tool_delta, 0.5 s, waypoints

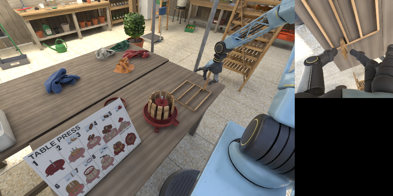R 482 628 855, -1 100 9, -34 -9 94, 37, tips 0 -31 176, 30 124 157, 0 29 178, -30 125 157. Camera 744, 1 70 72, 100 -2 0

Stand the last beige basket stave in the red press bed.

R499500495496507447499t500500500i500500500m500500500r500500500
